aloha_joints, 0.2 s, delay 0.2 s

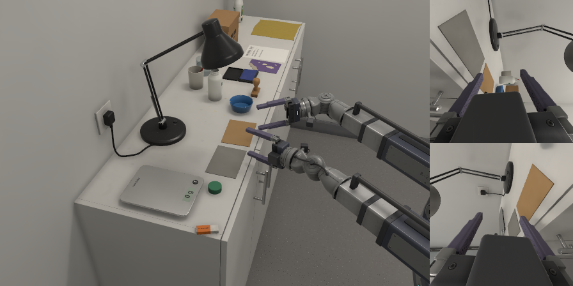R joints 39 64 64 82 -67 3, 668 -394 933, 88 47 -13, -12 -6 -99, 80. L joints -37 48 64 -57 -14 148, 669 -243 933, 89 -43 -13, 12 -6 99, 80. Torso joints 476. Camera 478 756 1725, 24 -75 -62, -95 -30 0
[-0.653, 0.048, 0.064, -0.994, -0.249, 2.580, 1.00, 0.684, 0.064, 0.064, 1.425, -1.176, 0.056, 1.00, 0.476]

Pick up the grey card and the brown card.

[-0.653, 0.047, 0.063, -1.004, -0.247, 2.590, 1.00, 0.684, 0.064, 0.064, 1.425, -1.176, 0.056, 1.00, 0.470]
